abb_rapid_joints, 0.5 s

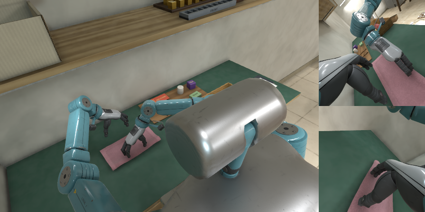R joints 82 12 -82 69 97 -59 -44, 526 47 28, 0 0 -100, -5 100 0, 77, tips 15 0 125, 22 92 126, 4 93 126. L joints 83 14 -49 50 84 -86 -58, 620 89 118, 0 0 -100, -5 100 0, 92, tips 15 7 124, 22 -100 125, 4 -100 125. Torso joints 252. Base. Camera -23 223 794, 65 -38 -66, -55 -84 -6
T_ROB_R: MoveAbsJ [82.3,11.5,-81.6,68.8,97.0,-59.3,-44.1], vmax, fine, tool0;
T_ROB_R: g_MoveTo 77.1;
T_ROB_R: Set_thumb [14.9,0.3,124.6];
T_ROB_R: Set_index [21.6,92.2,125.6];
T_ROB_R: Set_middle [4.0,92.5,125.6];
T_ROB_L: MoveAbsJ [82.6,13.6,-48.7,50.5,84.2,-85.9,-58.3], vmax, fine, tool0;
T_ROB_L: g_MoveTo 92.3;
T_ROB_L: Set_thumb [14.8,7.2,124.3];
T_ROB_L: Set_index [21.6,-100.3,125.2];
T_ROB_L: Set_middle [4.4,-99.9,125.5];
Set_torso [251.5];
Set_base [0.0,0.0,0.0];

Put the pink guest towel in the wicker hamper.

T_ROB_R: MoveAbsJ [81.0,11.1,-81.8,67.6,96.5,-58.6,-45.3], vmax, fine, tool0;
T_ROB_R: g_MoveTo 74.0;
T_ROB_R: Set_thumb [14.9,2.8,124.5];
T_ROB_R: Set_index [21.1,91.3,125.7];
T_ROB_R: Set_middle [4.1,91.3,125.3];
T_ROB_L: MoveAbsJ [82.6,13.5,-48.7,50.3,84.2,-85.9,-58.4], vmax, fine, tool0;
T_ROB_L: g_MoveTo 92.2;
T_ROB_L: Set_thumb [14.9,6.6,124.3];
T_ROB_L: Set_index [21.5,-99.4,125.3];
T_ROB_L: Set_middle [4.4,-100.1,125.5];
